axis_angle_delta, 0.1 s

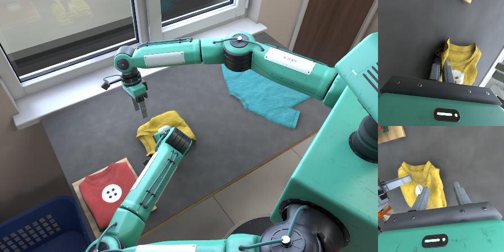R 726 -13 87, -26 9 -96, 91 -32 -28, 56. L 587 42 17, 52 -18 -84, 79 -28 55, 6. Base. Camera 133 499 921, 37 -52 -77, -80 -60 2

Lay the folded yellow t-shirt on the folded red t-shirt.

right position: -1.2 0.5 -1.0; rotation: -0.32 -0.94 -0.10 2.6
left position: 0.2 0.0 -0.4; rotation: -0.57 -0.27 0.77 0.1
base: 0.0 0.0 0.0
